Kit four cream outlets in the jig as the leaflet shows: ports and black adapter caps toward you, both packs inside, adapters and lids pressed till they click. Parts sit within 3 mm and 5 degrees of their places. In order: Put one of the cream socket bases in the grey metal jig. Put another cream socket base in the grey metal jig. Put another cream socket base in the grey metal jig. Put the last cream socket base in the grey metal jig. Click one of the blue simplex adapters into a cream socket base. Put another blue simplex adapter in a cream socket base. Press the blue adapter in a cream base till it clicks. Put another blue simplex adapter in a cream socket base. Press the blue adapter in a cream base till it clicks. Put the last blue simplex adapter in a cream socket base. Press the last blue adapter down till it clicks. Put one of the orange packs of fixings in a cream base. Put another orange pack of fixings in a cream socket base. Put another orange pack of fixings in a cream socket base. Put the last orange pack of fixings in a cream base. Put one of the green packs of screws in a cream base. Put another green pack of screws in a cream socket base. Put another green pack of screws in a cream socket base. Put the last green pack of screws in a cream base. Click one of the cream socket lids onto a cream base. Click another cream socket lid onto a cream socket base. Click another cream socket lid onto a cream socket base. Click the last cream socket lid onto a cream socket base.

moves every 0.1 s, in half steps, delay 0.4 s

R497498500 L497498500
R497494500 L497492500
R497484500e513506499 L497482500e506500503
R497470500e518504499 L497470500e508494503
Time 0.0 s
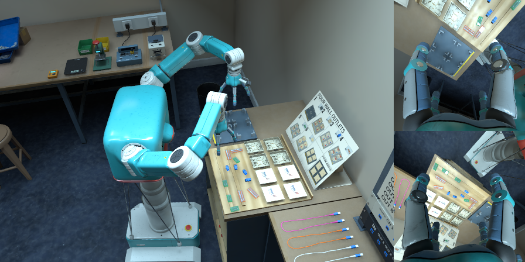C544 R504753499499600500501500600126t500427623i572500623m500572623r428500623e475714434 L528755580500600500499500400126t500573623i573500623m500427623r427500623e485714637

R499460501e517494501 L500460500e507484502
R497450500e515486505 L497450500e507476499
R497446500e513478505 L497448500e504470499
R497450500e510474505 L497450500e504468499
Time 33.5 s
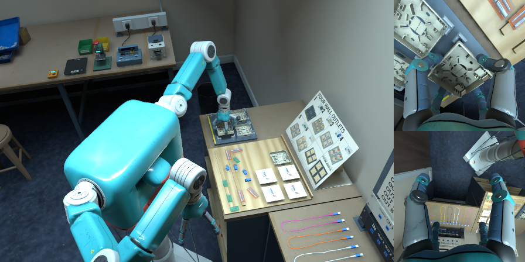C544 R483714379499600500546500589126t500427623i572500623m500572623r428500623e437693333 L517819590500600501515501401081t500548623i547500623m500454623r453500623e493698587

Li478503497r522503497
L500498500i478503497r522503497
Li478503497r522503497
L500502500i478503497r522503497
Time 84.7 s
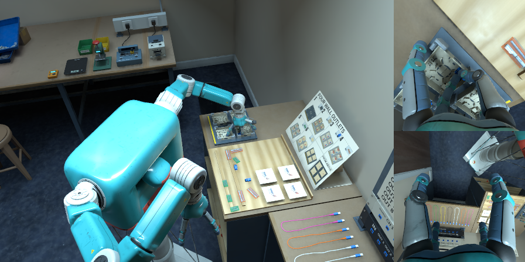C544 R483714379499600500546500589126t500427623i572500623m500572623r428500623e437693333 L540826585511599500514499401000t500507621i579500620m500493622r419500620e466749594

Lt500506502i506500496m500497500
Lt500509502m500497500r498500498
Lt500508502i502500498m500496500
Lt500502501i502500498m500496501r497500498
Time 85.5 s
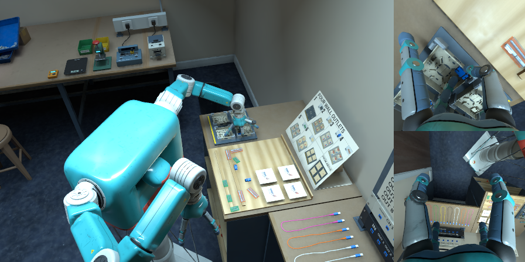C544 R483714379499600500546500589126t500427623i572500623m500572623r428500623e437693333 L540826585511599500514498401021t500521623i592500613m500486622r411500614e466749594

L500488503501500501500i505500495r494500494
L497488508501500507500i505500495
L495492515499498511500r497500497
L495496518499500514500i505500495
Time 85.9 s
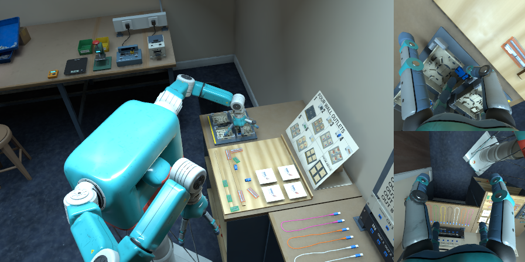C544 R483714379499600500546500589126t500427623i572500623m500572623r428500623e437693333 L540826585511599500514498401023t500519624i593500612m500483623r408500612e466749594

L494502517499500514500
L495506510500500508500i503500497
L497510503
L499514499i500500499e500516494
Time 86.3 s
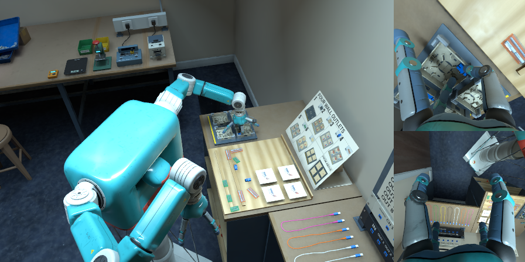C544 R483714379499600500546500589126t500427623i572500623m500572623r428500623e437693333 L540824587507600500515499401023t500519624i597500608m500482623r403500607e467747594

L500514500e502518493
L498518504i498500501
L498522504t500504502
L497520506t500506503
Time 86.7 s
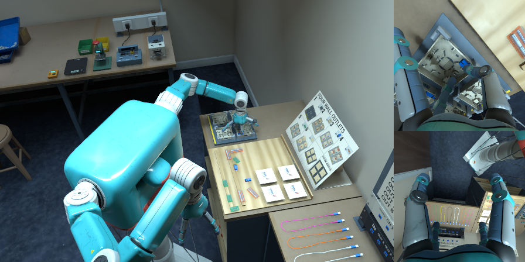C544 R483714379499600500546500589126t500427623i572500623m500572623r428500623e437693333 L539826589500600500515500401022t500518623i600500605m500482623r403500607e470748594

Lt500509505
L498520507t500511506
Lt500513507
Lt500515507
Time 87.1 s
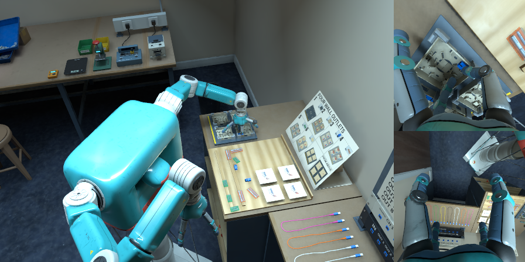C544 R483714379499600500546500589126t500427623i572500623m500572623r428500623e437693333 L539827588501600499514499401020t500515621i595500608m500482623r403500607e470749593

L497522506t500516507
L497520506t500517506
L498506504t500517504
L499490499t500516503
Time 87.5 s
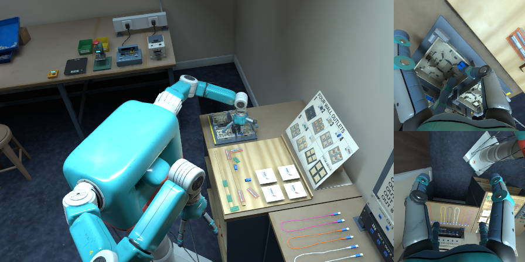C544 R482714379499600500546500589126t500427623i572500623m500572623r428500623e437693333 L539826589501600499514499401020t500516623i595500609m500482623r403500607e470749593

L500472476t500513501
L501458453t500502497
L504466424t500497496
L503484408t500491497
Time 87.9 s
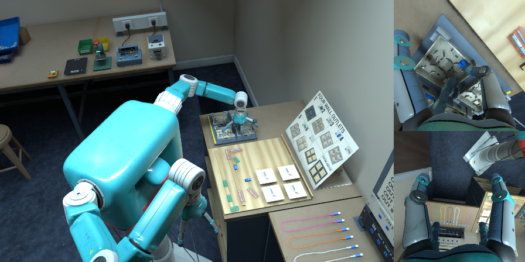C544 R483714379499600500546500589126t500427623i572500623m500572623r428500623e437693333 L539826589500600499515499401027t500523626i595500609m500482623r403500607e470748594

L505494401t500492500e523522487
L505496401501498499500e526530481
L505496398500498497500
L505498398
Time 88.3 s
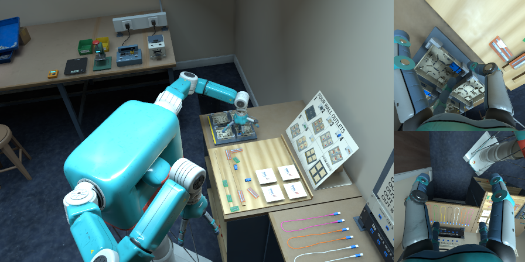C544 R483714379499600500546500589126t500427623i572500623m500572623r428500623e437693333 L539820577500600500515500401029t500524622i595500609m500482623r403500607e472746594

L503500400499500499500
L503498402
L503496400500500497500e540544458
L503498400e540548452
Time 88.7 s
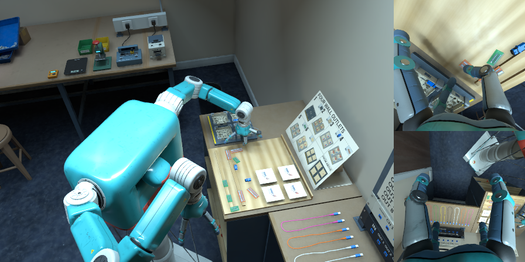C544 R483714379499600500546500589126t500427623i572500623m500572623r428500623e437693333 L540819555501600501516501401023t500519623i595500609m500482623r403500607e479752589

L503498400500500497500e542546448
L505498404500500497500
L503500414499500496500
L501504424
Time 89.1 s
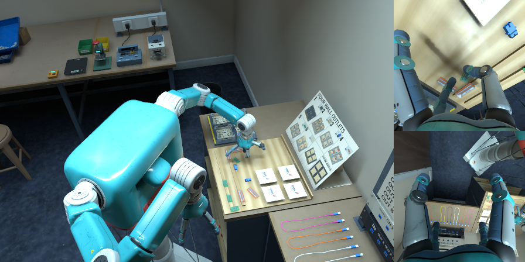C544 R483714379499600500546500589126t500427623i572500623m500572623r428500623e437693333 L541819536503600501516501401023t500518623i595500609m500482623r403500607e485759583

L500510443500500497500
L502514463
L499510482
hold
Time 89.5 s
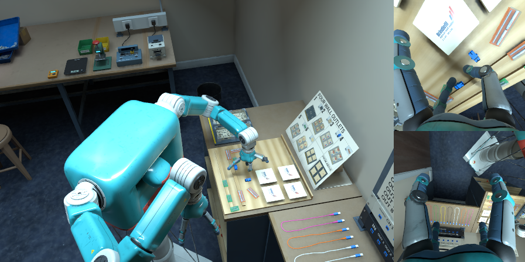C544 R483714379499600500546500589126t500427623i572500623m500572623r428500623e437693333 L542820513506600501516501401023t500518623i595500609m500482623r403500607e496769569

hold
hold
L502502509500496497500i502500499
L504510513500494497500
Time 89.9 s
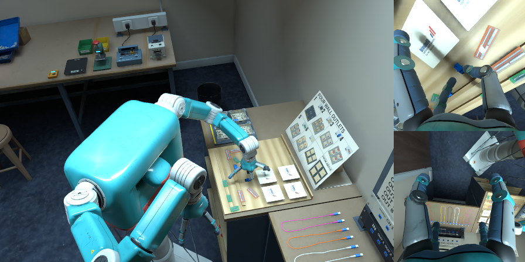C544 R483714379499600500546500589126t500427623i572500623m500572623r428500623e437693333 L542823506506600502516501401023t500518623i595500609m500482623r403500607e498772565

L501518510i502500498
L498522504500498500500i501500499
L499522501
L499518501
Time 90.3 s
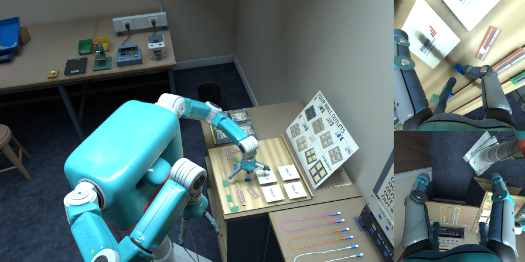C544 R483714379499600500546500589126t500427623i572500623m500572623r428500623e437693333 L543824507508600502518501402023t500518623i597500607m500482623r403500607e497772565

L499512501e492510494
L499508501
hold
hold
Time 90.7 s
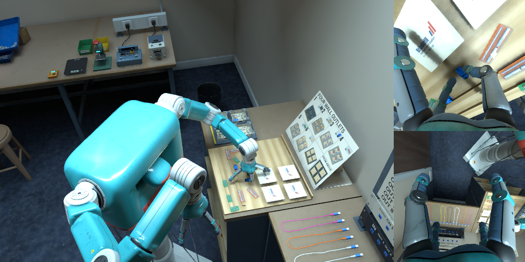C544 R483714379499600500546500589126t500427623i572500623m500572623r428500623e437693333 L543829508508600502519501402023t500518623i598500606m500482623r403500607e496773565

hold
Lt500495500i498500502m500505500r501500501
hold
Lt500495500i498500502m500505500
Lt500495500m500506500
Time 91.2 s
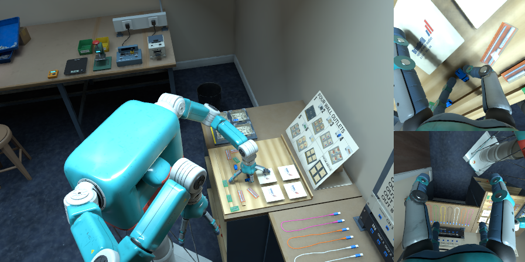C544 R483714379499600500546500589126t500427623i572500623m500572623r428500623e437693333 L543830508507600502519501402023t500518623i599500606m500482623r403500607e495774564

Lt500495500m500505500
Lt500495500m500506500
Lt500497499m500503499
Lt500496497i499500501m500508495r500500501
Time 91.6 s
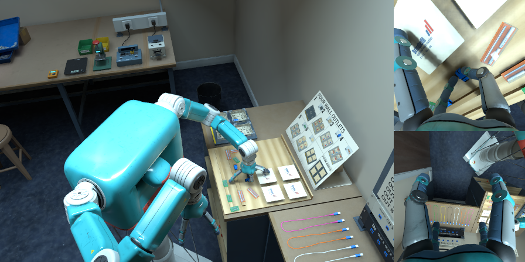C544 R483714379499600500546500589126t500427623i572500623m500572623r428500623e437693333 L543830508507600502519501402013t500513623i597500608m500487623r404500608e495774564

Lt500494496i496500503m500510494r502500502
Lt500494497i495500504m500509495r504500503
Lt500495498i495500504m500508496r505500504
Lt500494497i496500503m500509495r505500504
L500496500i495500504m500511494r505500503
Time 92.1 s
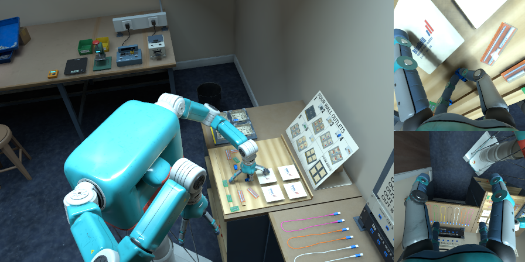C544 R483714379499600500546500589126t500427623i572500623m500572623r428500623e437693333 L543830508508600502519501402002t500508622i596500609m500493622r404500608e495774564

L500478500t500493496i495500504m500512493r505500504
L499458501t500492495i494500504m500513492r506500504
L494446514t500491494i494500504m500514491
L487446533500498500500i494500503r506500503
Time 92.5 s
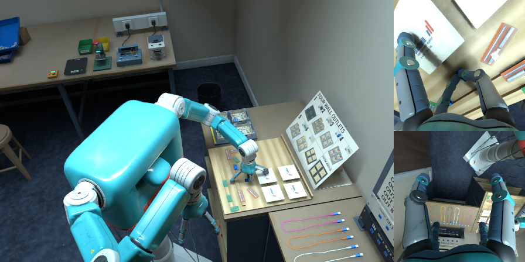C544 R483714379499600500546500589126t500427623i572500623m500572623r428500623e437693333 L543830508508600502519501402000t500507622i591500613m500493622r408500612e495774564

L477460564i494500503r506500503
L470474589499498499500i494500503r505500503e446460571
L464486600499498499500
L464494603501498499500i496500502m500515491r503500502
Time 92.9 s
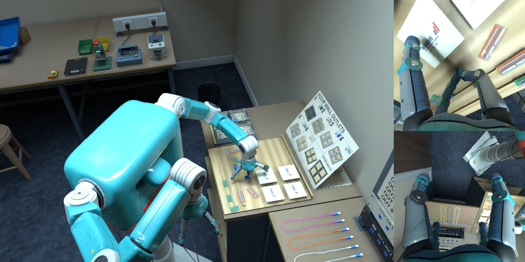C544 R483714379499600500546500589126t500427623i572500623m500572623r428500623e437693333 L542821510508600502519501402000t500507622i584500618m500493622r415500617e495770569

L467496603501496499500r504500502
L465498602500496497500e420450551
L465498602e417452543
L464498603502498496500e418452534
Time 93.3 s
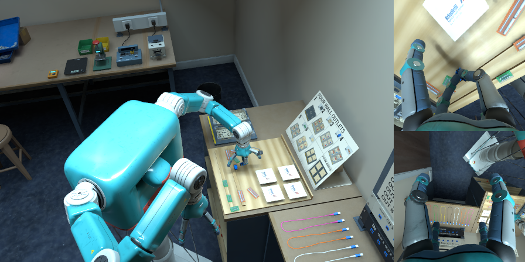C544 R483714379499600500546500589126t500427623i572500623m500572623r428500623e437693333 L536817529508600502521500402000t500507622i578500621m500493622r420500620e482759585

L464496603502496496500e417456527
L464498603502496496500
L465498602500498494500
L464498603500498494500
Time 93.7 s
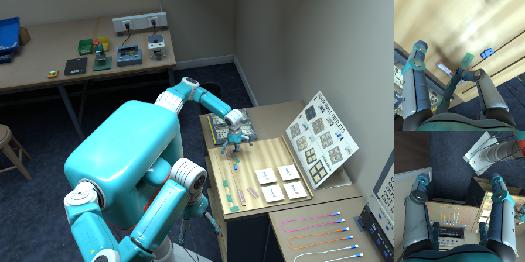C544 R483714379499600500546500589126t500427623i572500623m500572623r428500623e437693333 L529817548510600502523500403000t500507622i576500622m500494622r424500621e469751593

L464496603500498494500e427488497
L464496603502498493500e422522482
L464498600502498493500e425544471
L464500600502498493500e438554464
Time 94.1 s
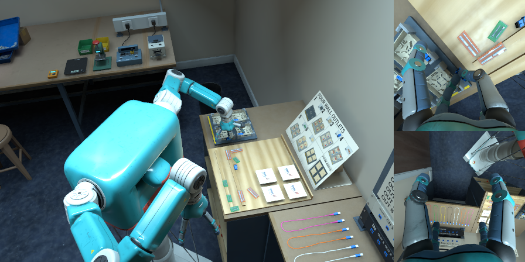C544 R483714379499600500546500589126t500427623i572500623m500572623r428500623e437693333 L522816571513599502525499403000t500507622i576500622m500494622r424500621e451741597

L467508589502498493500e458546468
L472516574502498493500e474526480
L482524552500498494500e489516488
L490528531502498496500
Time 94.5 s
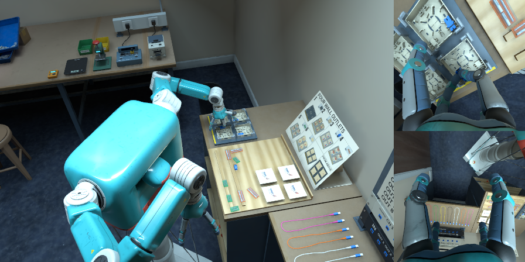C544 R483714379499600500546500589126t500427623i572500623m500572623r428500623e437693333 L514816596519598503526498404000t500507622i576500622m500494622r424500621e431747592

L495518513
hold
L500498500500500500500
hold
